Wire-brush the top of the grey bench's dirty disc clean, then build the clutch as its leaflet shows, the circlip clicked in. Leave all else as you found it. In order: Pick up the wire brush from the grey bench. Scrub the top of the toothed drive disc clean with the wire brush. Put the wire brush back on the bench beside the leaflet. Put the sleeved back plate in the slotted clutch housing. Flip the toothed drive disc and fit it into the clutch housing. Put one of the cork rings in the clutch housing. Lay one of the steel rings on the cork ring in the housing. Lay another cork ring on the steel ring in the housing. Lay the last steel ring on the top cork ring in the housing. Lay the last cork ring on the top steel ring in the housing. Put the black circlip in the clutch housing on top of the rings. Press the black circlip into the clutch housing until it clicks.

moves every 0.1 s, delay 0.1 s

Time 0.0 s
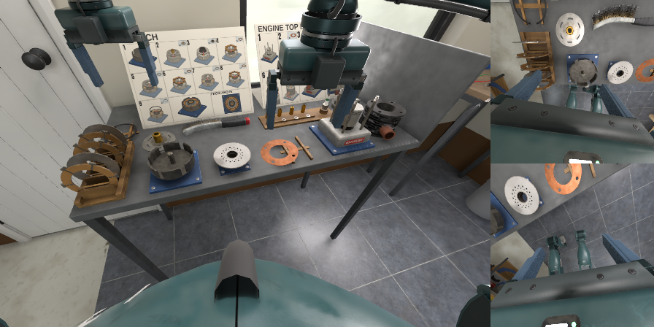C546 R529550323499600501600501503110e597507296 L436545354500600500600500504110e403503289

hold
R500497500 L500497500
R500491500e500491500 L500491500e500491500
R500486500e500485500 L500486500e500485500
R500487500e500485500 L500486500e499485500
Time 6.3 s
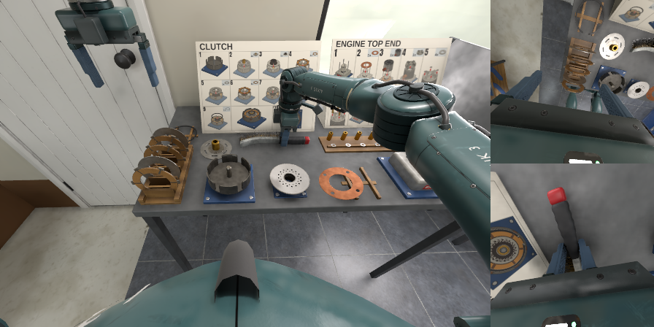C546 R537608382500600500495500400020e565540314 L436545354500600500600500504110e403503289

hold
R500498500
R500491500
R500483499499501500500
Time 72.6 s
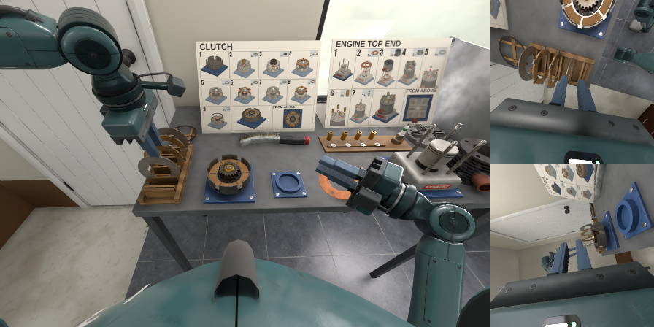C546 R542574323421500562501600501016e568615228 L448570330501600508503508400020e390509280

L489513513492500501500
L497512510
L499506506e504499503
L500502502500500500500
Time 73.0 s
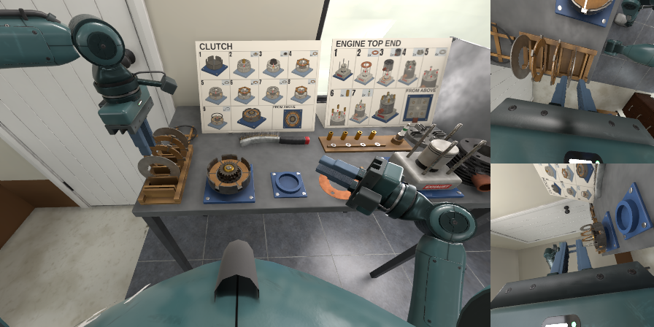C546 R542574323421500562501600501016e568615228 L445575334500600500503500400020e391511283

hold
hold
L500504500
L500509500
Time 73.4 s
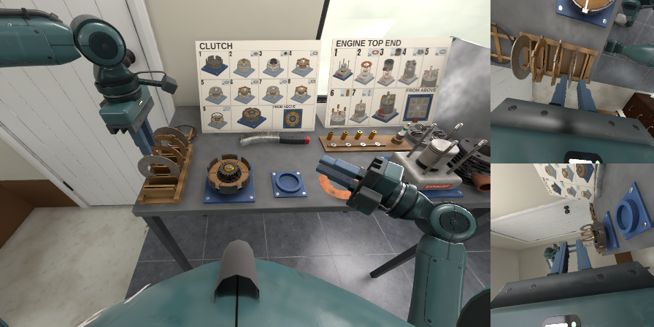C546 R542574323421500562501600501016e568615228 L445575335500600500503500400020e392511283

L500515501
L501517501
L501515500
L500511500500500500480
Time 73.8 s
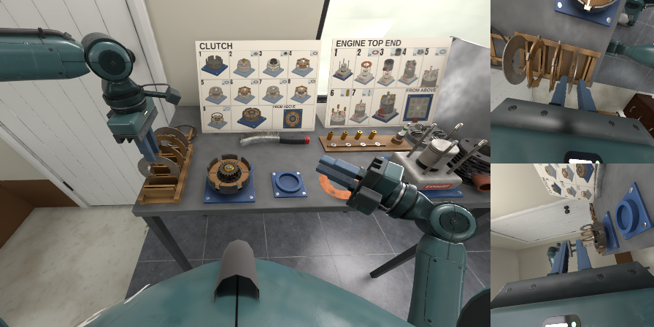C546 R542574323421500562501600501016e568615228 L445581335500600500503500400020e392513284

L500506500
hold
hold
L500498500
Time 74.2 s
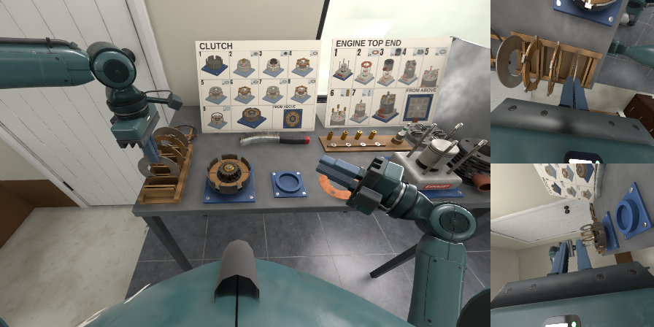C546 R542574323421500562501600501016e568615228 L445583335500600500503500400002e392514285

L500492500
L501483500
L504470500e504485497
L510460501501500500500e508480498
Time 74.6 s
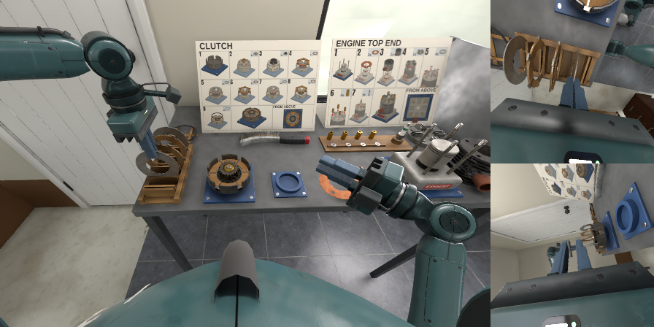C546 R542574323421500562501600501016e568615228 L445578335500600500503500400001e392513284

L526464502503500500500e516481505
L541475502504500500500e525483512
L549483502506501501500e530483514
L550487501510500500500e530483512
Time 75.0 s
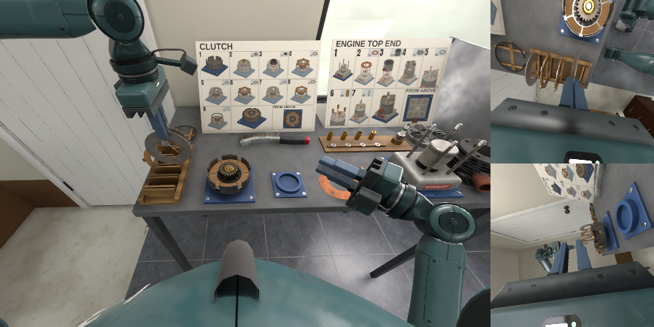C546 R542574323421500562501600501016e568615228 L462564336499600506503506400001e402503288

L545493499518500500500
L539499498525500500500
L529503497528500501500
L520505496529500501500
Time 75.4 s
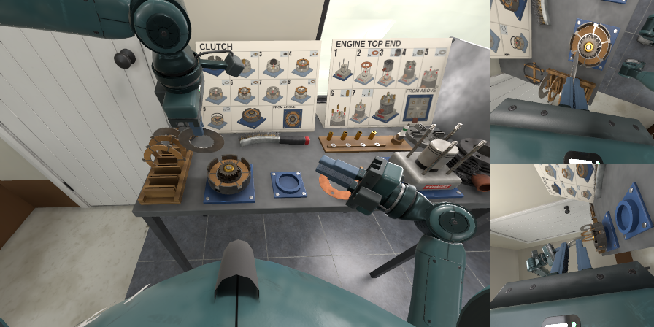C546 R542574323421500562501600501016e568615228 L478562336498594535503535406001e410497289

L516506495529500500500
L514507494528500500500
L513511493529500501500
L513517492529500501500
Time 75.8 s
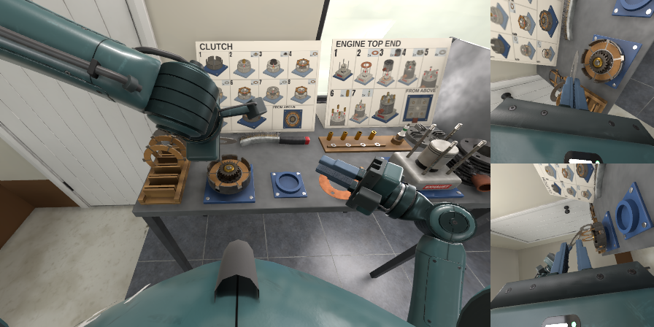C546 R542574323421500562501600501016e568615228 L484565333497570571501571430001e419491289

L513526490528500500500e564518527
L511532488526500499500e572533528
L509528489521500499500
L506521492515500499500
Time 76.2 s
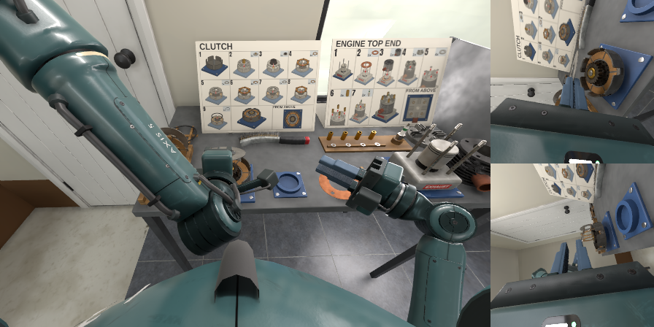C546 R542574323421500562501600501016e567615228 L489578328497536593500593464001e445499300

L503512495509500500500
L501505497504500500500
L500502499
hold
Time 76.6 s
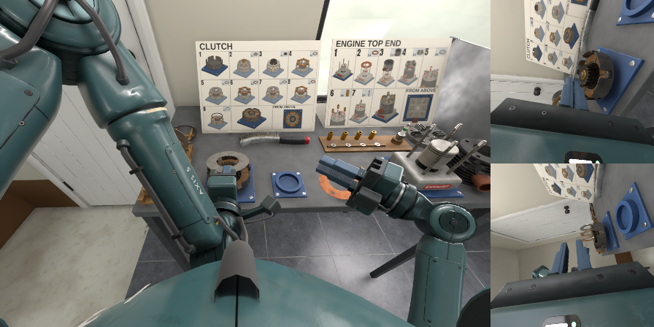C546 R542574323421500562501600501016e568615228 L491582326497524597501597476001e459509304

hold
hold
L500504502501500500500
L501509503
L501511502501500500500
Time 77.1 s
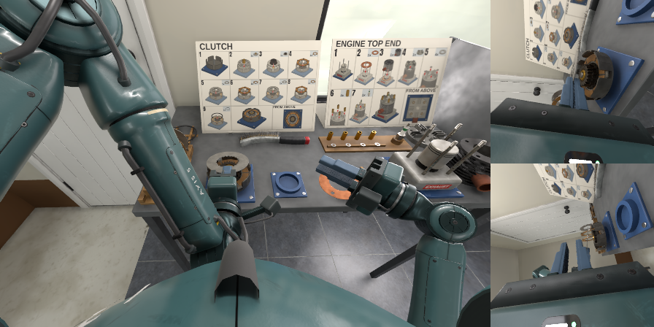C546 R542574323421500562501600501016e568615228 L491583327497524597501597476001e459510304

L500510501
L500509500
L500508500
L500507500
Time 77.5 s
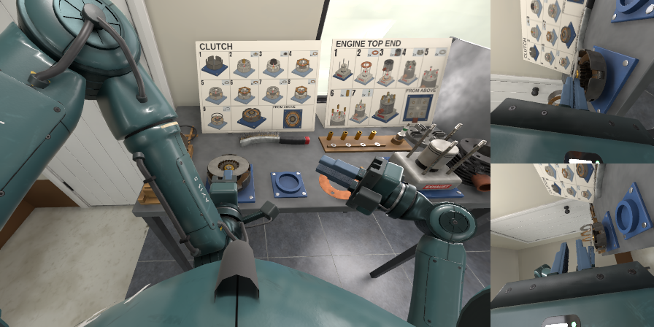C546 R542574323421500562501600501016e568615228 L491588328497523597501597477001e461515305

L500506500
hold
L500501500
hold
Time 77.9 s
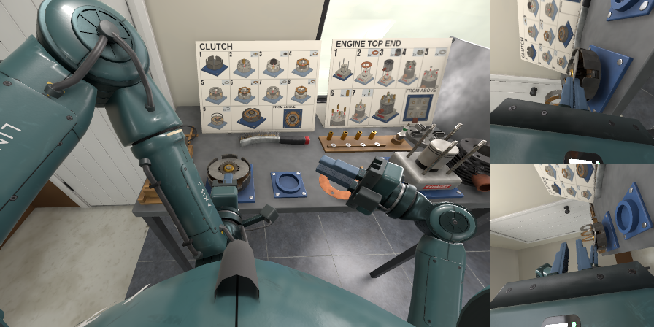C546 R542574323421500562501600501016e568615228 L491590328497523597501597477001e462517306

hold
L500500500500500500510
L500500500501500500507
hold
hold
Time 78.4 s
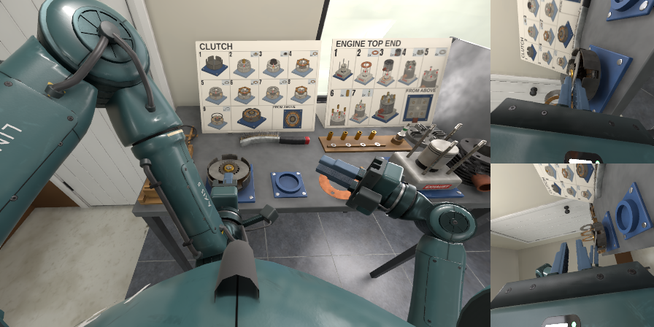C546 R542574323421500562501600501016e568615228 L491590328497523597501597477007e462517306

L500500499
L500499496
L500497492e505497498
L500496489499500500500
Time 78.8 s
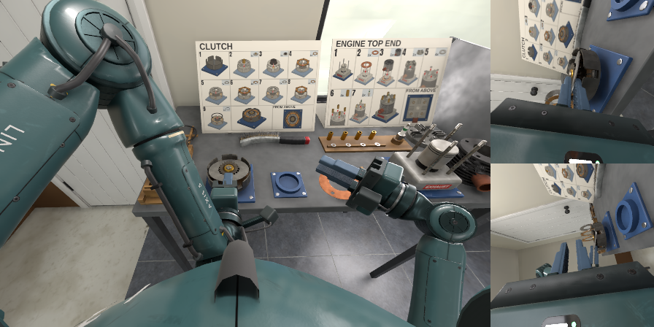C546 R542574323421500562501600501016e568615228 L491590327497522597501597478007e462517306

L500495488496500501500
L497492490488500500500
L493488493480500500500
L482481503476500500500
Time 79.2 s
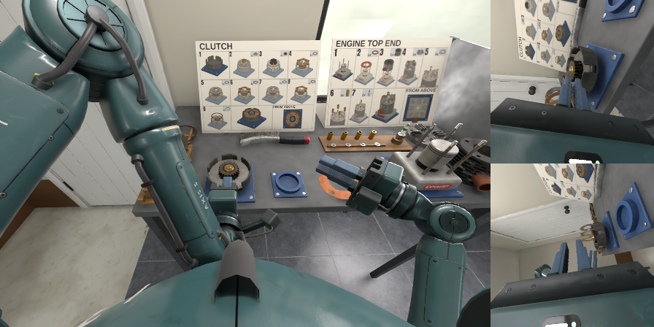C546 R542574323421500562501600501016e568615228 L490587322497531595500595469007e459513305

L470476513474500500500
L463475518472500499500
L462477518471500499514
L462481518471500499500
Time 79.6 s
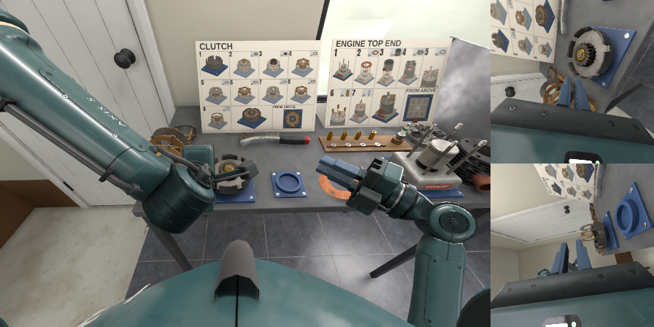C546 R542574323421500561501600501016e568615228 L479578326496565575501576435007e423495294

L461486518470500499500
R500500500500501500500 L460492518470500499500
L460495517470500499500
L460497516470500499500
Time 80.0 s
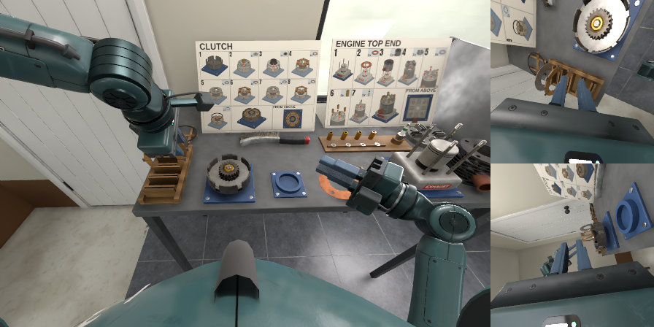C546 R542574323422500562501600501016e567615228 L459571335499594534504534406021e398498280

L463499516472501500500
L475507517481501500500
L490513517492501500500
L497511512
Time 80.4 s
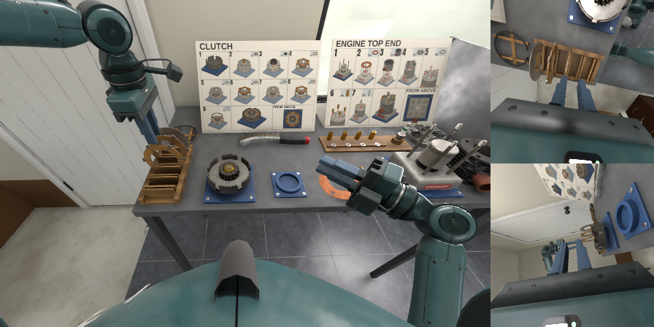C546 R542574323422500562501600501016e567615228 L446572342500600500503500400021e399505287

L499505506500500500500e500508505
R500500500 L500502502e498507503
L500501501
hold
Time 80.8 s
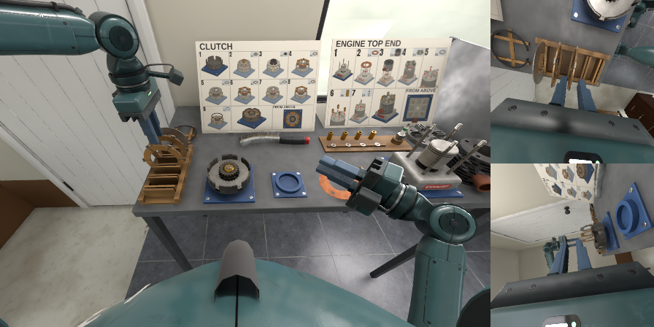C546 R542574323422500562501600501016e567615228 L445575345500600500503500400021e399507288

hold
L499507500
L498515499
L498519499
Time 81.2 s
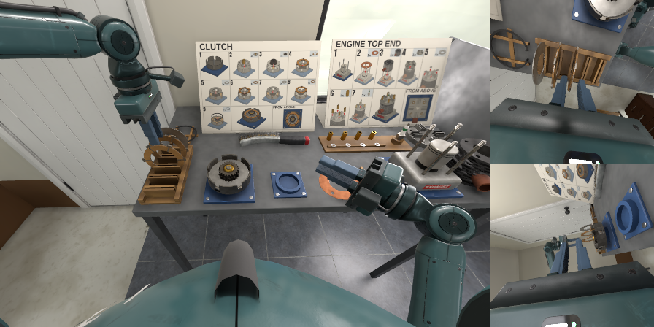C546 R542574323422500562501600501016e567615228 L445577345500600500503500400021e399508288

L500517500500500500479
L500510500
L500504500
hold
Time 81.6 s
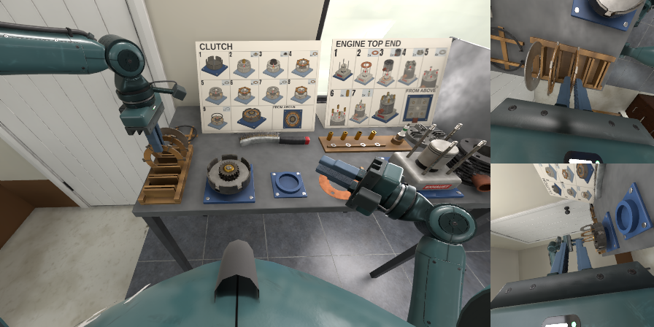C546 R542574323422500562501600501016e567615227 L445583345500600500503500400005e398511289

L500499500
L500492500
L501483500
L505469501e505486496
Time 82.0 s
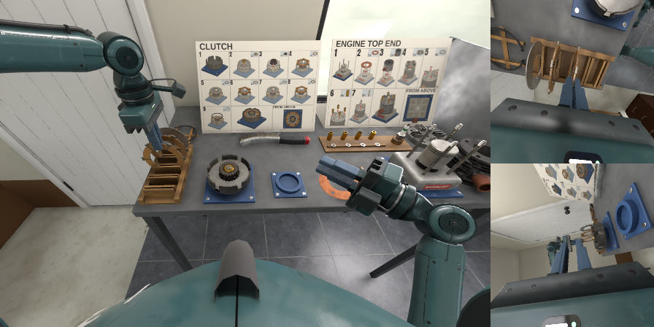C546 R542574323422500562501600501016e567615227 L445581345500600500503500400003e398510289

L512461501501500500500e510481497
L528465501503500501500e517482503
L542476502504500501500e524485508
L549484501507500500500e527485508
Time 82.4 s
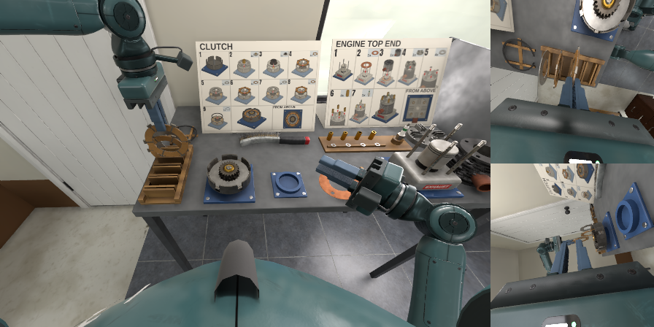C546 R542574323422500562501600502016e567615228 L454566345499600503503503400003e403504289

L550488499512500500500e524484504
L544494494519500500500e517481497
L536499491525500500500e512478490
L526503489529500500500
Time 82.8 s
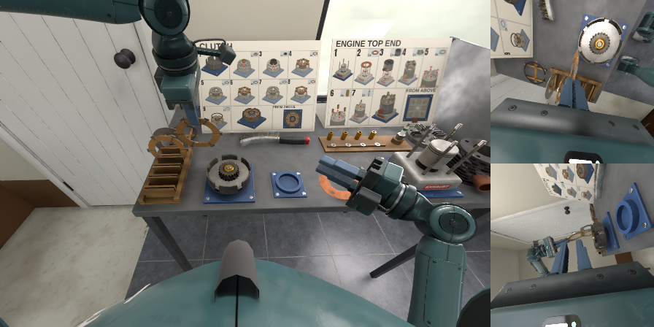C546 R542574323422500562501600501016e567615228 L476562344498595531503531405003e414493289

L520505487529500501500
L516507486529500501500
L514509486529500500500
L513513485528500500500
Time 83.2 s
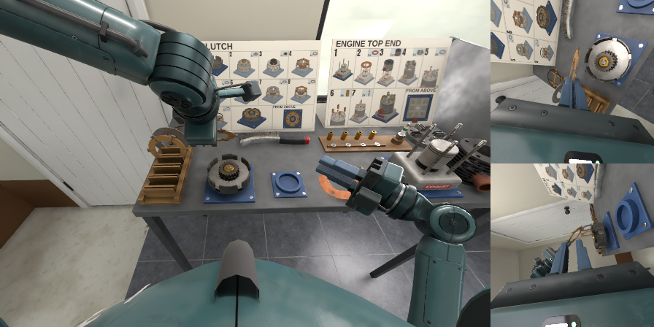C546 R542574323422500562501600501016e567615228 L483564338497576565501565424003e420486286

L513518485528500500500
L513526484528500500500
L512532484526500500500
L510529486521500499500
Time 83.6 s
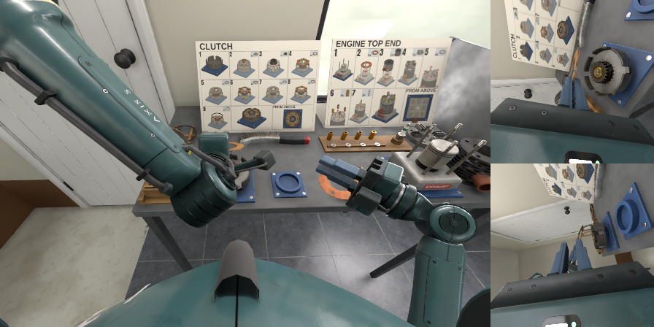C546 R542574323422500562501600501016e567615228 L488574331497542591500591458003e442490293

L507521489516500499500
L503511494509500500500
L501505497504500500500e507513505
Le499507504
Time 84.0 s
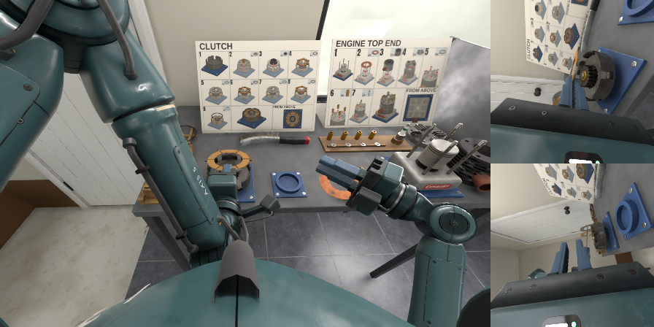C546 R542574323422500562501600501016e567615228 L491582327498523597500597477003e463506301

hold
hold
hold
L500504500
L500509499501499500500
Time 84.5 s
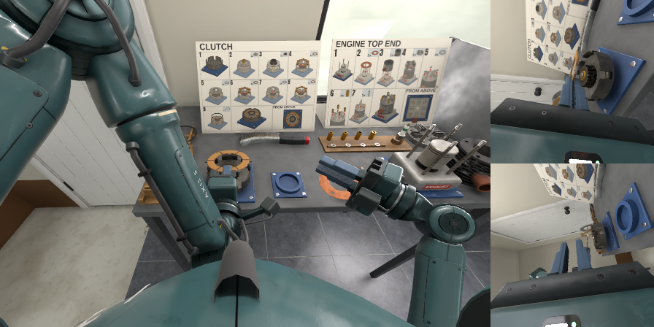C546 R542574323422500562501600501016e567615228 L491583327497523597501597477003e463508302

L500510499
L500509499e499513505
L500508500e494514507
L500508500e495513506
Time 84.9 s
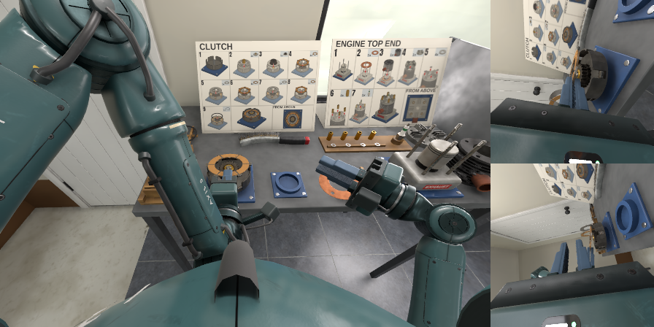C546 R542574323422500562501600501016e567615228 L491586327497522598501598478003e464512304

L500507500e499510503
L500505500
L500503500
hold
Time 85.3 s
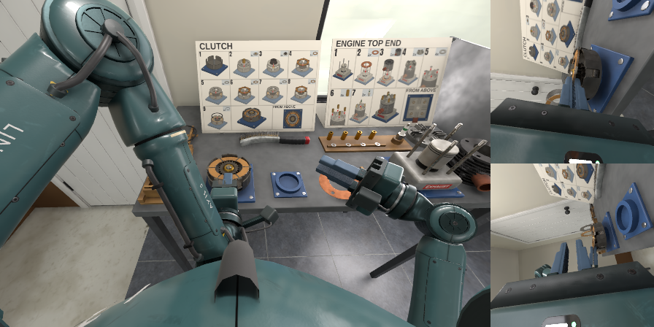C546 R542574323422500562501600501016e567615228 L491589327497522598501598478003e463517305

hold
hold
L500499500500500500510
L500499500500500500506
hold
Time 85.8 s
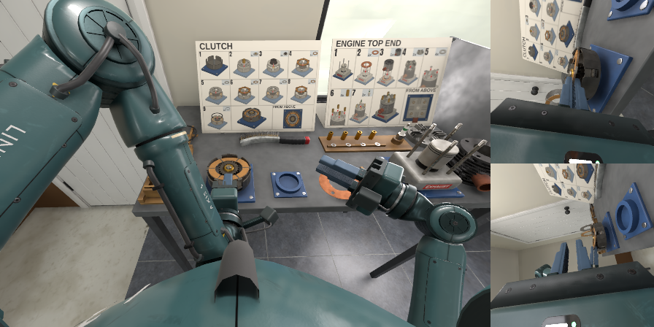C546 R542574323422500562501600501016e567615228 L491590327497522598501598478003e464517305

hold
L500500498
L500499494
L500497490
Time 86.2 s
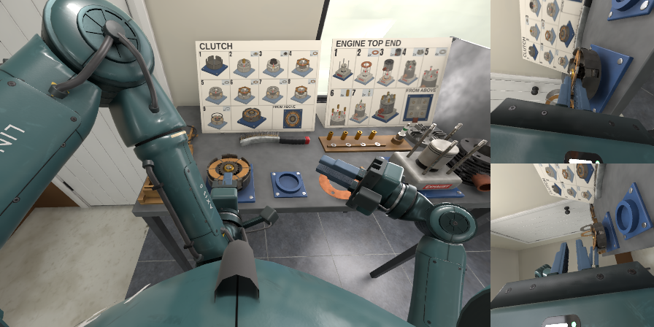C546 R542574323422500562501600501016e567615228 L491589327497522598501598478007e464517305

L500496488499500500500
L499494489493500500500
L497491490484500500500
L488485498478499500500
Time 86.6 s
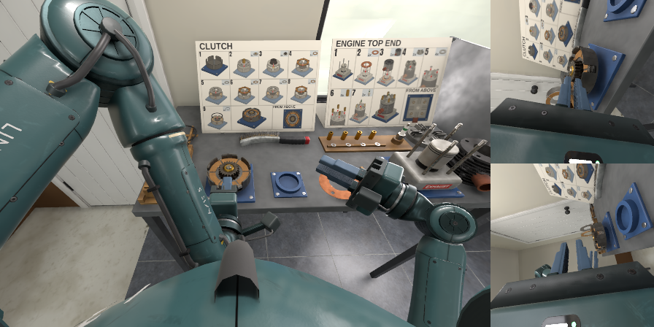C546 R542574323422500562501600501016e567615228 L491588322497526596501596474007e462515305

L476479509475500500500
L467475517473500499500
L464475520472500499500e408465456
L465479524473501499513
